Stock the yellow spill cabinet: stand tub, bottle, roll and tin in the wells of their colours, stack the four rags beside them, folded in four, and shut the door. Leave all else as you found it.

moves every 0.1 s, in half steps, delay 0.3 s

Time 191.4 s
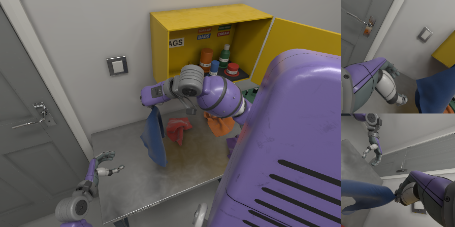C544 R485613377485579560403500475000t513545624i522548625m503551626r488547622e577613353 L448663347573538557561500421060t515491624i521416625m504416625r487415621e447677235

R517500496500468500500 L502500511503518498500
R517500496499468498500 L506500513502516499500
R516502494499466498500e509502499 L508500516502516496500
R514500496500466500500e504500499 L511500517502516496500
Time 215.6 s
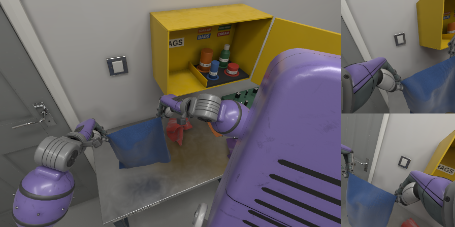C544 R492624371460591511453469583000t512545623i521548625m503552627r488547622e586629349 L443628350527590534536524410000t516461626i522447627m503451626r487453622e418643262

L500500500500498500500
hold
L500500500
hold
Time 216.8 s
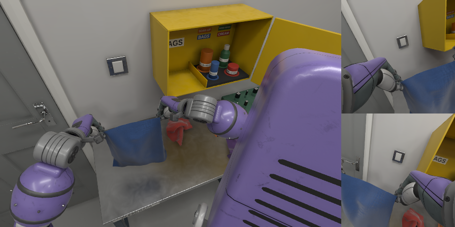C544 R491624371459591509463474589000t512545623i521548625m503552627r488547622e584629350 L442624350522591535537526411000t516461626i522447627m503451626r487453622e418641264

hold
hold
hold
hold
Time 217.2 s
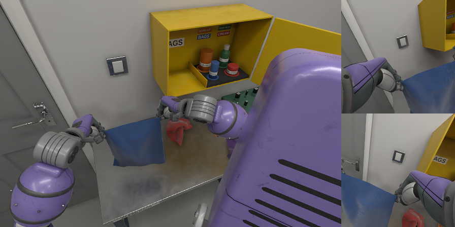C544 R491624371459591509463474589000t512545623i521548625m503552627r488547622e584629350 L442624350522591535537526411000t516461626i522447627m503451626r487453622e418641264

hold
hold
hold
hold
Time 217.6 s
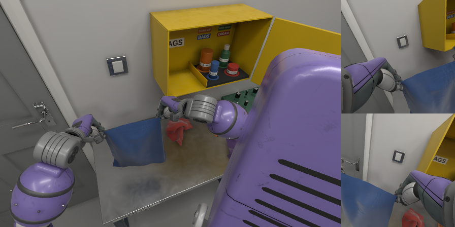C544 R491624371459591509463474589000t512545623i521548625m503552627r488547622e584629350 L442624350522591535537526411000t516461626i522447627m503451626r487453622e418641264

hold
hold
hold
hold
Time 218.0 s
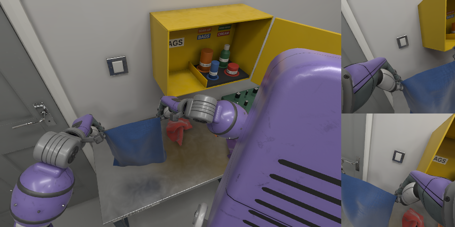C544 R491624371459591509463474589000t512545623i521548625m503552627r488547622e584629350 L442624350522591535537526411000t516461626i522447627m503451626r487453622e418641264

R509506484497500499500 L508506483497500499500
R517512467493500497500 L514514464494500499500
R523516456492500496500 L518516454493500497500
R521518457492500496500 L518518454493502497500
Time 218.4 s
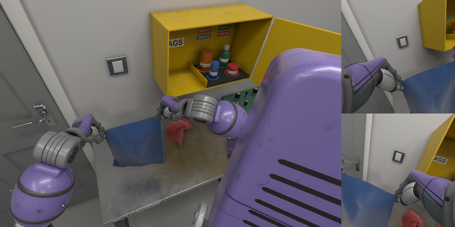C544 R492625370459591509463475589000t512545623i521548625m503552627r488547622e584629350 L442625350523591535537525411000t516461626i522447627m503451626r487453622e418642263

R517522464493500497500 L514520464493502497500
R512526475493500497500 L509526474493500497500
R507530488 L504530488493500497500
R501534502 L500534500
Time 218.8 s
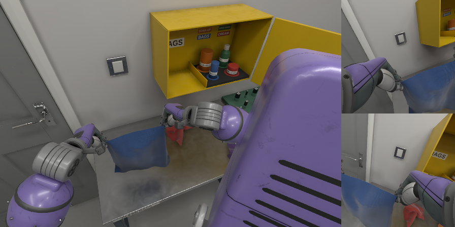C544 R496628361461592504463480591000t512545623i521548625m503552627r488547622e587631349 L446628341524592531537521409000t516461626i522447627m503451626r487453622e417643257

R494534516499500498500e510512493 L494534516
R487534528e507510496 L487536528
R484530537 L484530537
R484530540 L484528540
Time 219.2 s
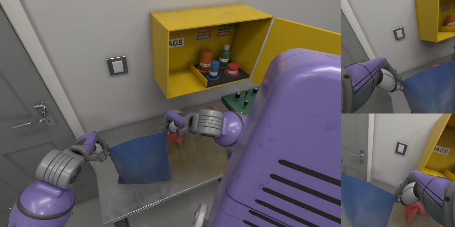C544 R497635361462593502462482591000t512545623i521548625m503552627r488547622e589634347 L446635340525593528537517409000t516461626i522447627m503451626r487453622e418646254

R485524542 L483522543
R482522541 L483524543
R482524541 L482524541
R484526540 L484526540
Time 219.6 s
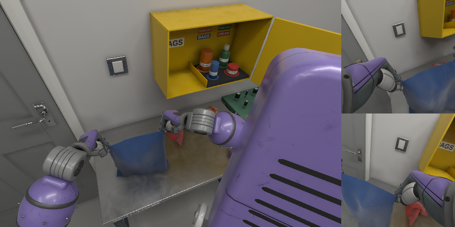C544 R493641369463593502462483591000t512545623i521548625m503552627r488547622e588636346 L443641348526593528537517409000t516461626i522447627m503451626r487453622e420648257

R484530540 L484528540
R484530540 L485530539
R484532537 L484532537
R485532539 L482532538
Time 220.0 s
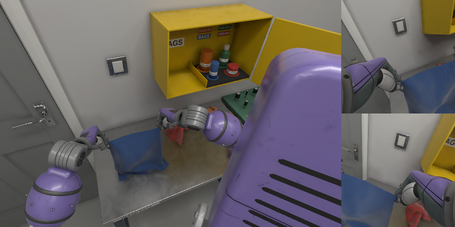C544 R490646377463593502462483591000t512545623i521548625m503552627r488547622e586638346 L439646357525593528537517409000t515461626i522447627m503451626r487453622e422650261

R484532537 L484532537
R484532537 L484532537
R486534536 L484534537
R486536536501500502500e490506499 L485536534503498501500
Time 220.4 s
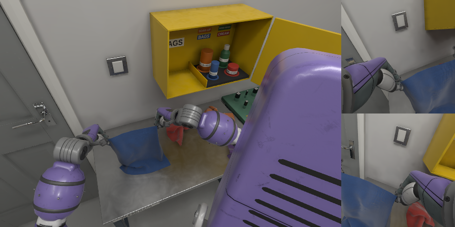C544 R487653385463593502462483591000t512545623i521548625m503552627r488547622e583640346 L436653364526593528537517409000t515461626i522447627m503451626r487453622e424651264

R486536533504500502500 L486536533
R486536533504502502500 L486536533504500502500
R486538533504502502500 L486536533
R487538531504500502500 L487540531504500502500
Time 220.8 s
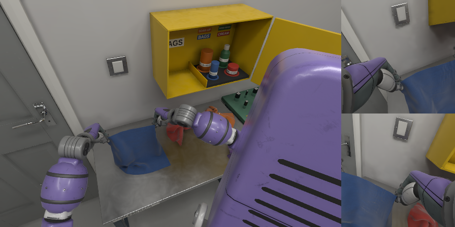C544 R484660393462593503462482591000t512545623i521548625m503552627r488547622e580642345 L433660372525592529538518409000t515461626i522447627m503451626r487453622e427653268

R488538529504500502500 L486540529506500501500
R489540527507500503500 L489540527507500503500
R490544524507500503500 L490544524508498504500
R493544522508502504500 L492544520508498504500
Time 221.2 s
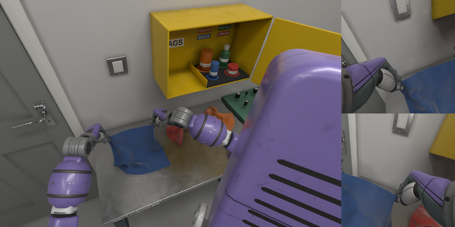C544 R481667398461592505462480590000t512545623i521548625m503552627r488547622e578644345 L430667378524592531537520409000t515461626i522447627m503451626r487453622e429654270

R495528513 L495528513
R498512504503500501500
hold
hold
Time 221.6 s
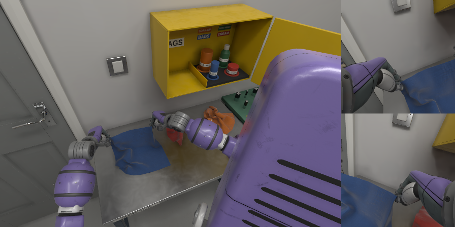C544 R479676404459591509463475590000t512545623i521548625m503552627r488547622e575648343 L428676383522591535537525411000t515461626i522447627m503451626r487453622e432657271

hold
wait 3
R492490520509500503500 L491492518509500503500
R484482537517500508500 L484484537517500508500
R479478548521500510500 L481478547523500509500
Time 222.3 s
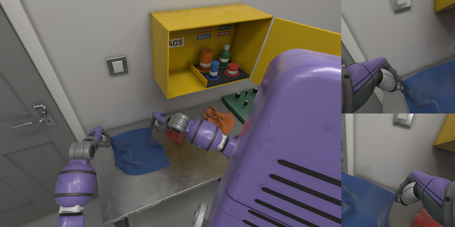C544 R479676404459591509463474589000t512545623i521548625m503552627r488547622e575648343 L428676383522591535537526411000t515461626i522447627m503451626r487453622e432657272

R479480548521502510500e478494503 L480478549523500509500
R481480547523502509500e475492502 L479480548523500509500
R479480548523500509500 L479480548521500510500
R480480549521500510500 L481482547521500510500
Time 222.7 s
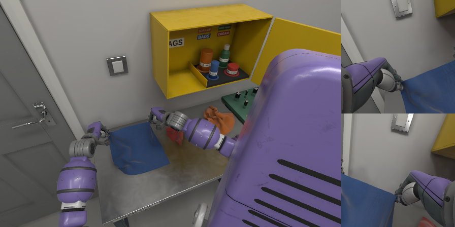C544 R475672413455587521465461585000t512545623i521548625m503552627r488547622e570647343 L425672392518586547535539415000t516461626i522447627m503451626r487453622e434656276

R480484549521500510500 L482484548520500508500
R480482549521502510500 L480484549522500507500
R480484545520500508500 L481482547520500508500
R487490528513500505500 L487490528513498505500
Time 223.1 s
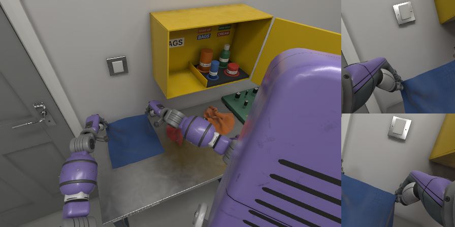C544 R472668422450581532467449579000t512545623i521548625m503552627r488547622e566646343 L421668401513581558532552421000t516461626i522447627m503451626r487453622e436653280

L495496511
hold
hold
hold
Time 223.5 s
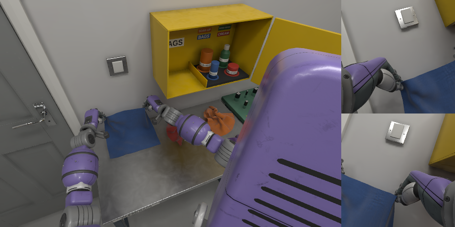C544 R468665430446574540470438573000t512545623i521548625m503552627r488547622e557644343 L418665409510574567530562427000t516461626i522447627m503451626r487453622e438648287

hold
hold
hold
hold
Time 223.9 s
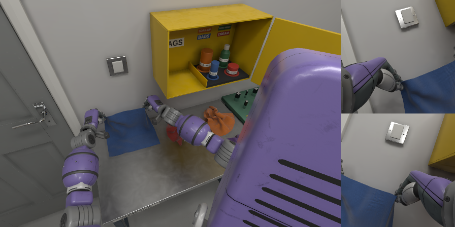C544 R468665429446574541470438573000t512545623i521548625m503552627r488547622e557644343 L418665409510574567530562427000t516461626i522447627m503451626r487453622e438648287

hold
hold
hold
hold
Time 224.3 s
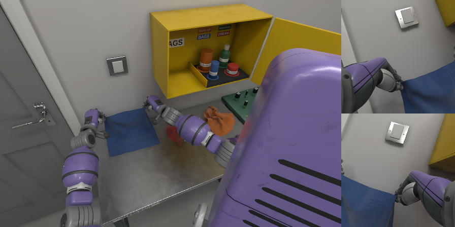C544 R468665429446574541470438573000t512545623i521548625m503552627r488547622e557644343 L418665408510574567530562427000t516461626i522447627m503451626r487453622e438648287

R514516493497500499500 L502516492497500499500
R528530484494500499500 L506534484494500499500
R537540475493500497500 L509544474493500497500
R532536472494500499500 L513540472493500497500
R528538467496500498500 L512538468
R526536463496500498500 L514538467496500498500
R524536464496500498500 L515536466496500498500
